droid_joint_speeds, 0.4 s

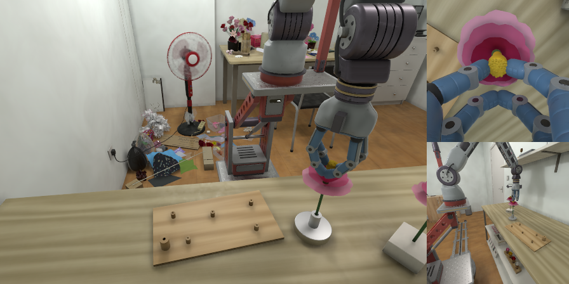R joints 9 35 110 -1 34 -50, 714 -87 1021, 1 -1 -100, 74 67 0, 12, tips 19 -14 145, 18 15 146, -18 4 145, -18 -5 145. Torso joints 553. Base. Camera 1062 -362 1327, -84 9 -54, 12 99 -1

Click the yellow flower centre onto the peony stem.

[-0.01, 0.04, 0.00, 0.00, -0.03, 0.01, 1.00, 0.000, 0.000, 0.000, 0.000, 0.000, 0.000, 0.000, 0.000, 0.000, 0.000, 0.000, 0.000, 0.000, 0.000, 0.000, 0.000]
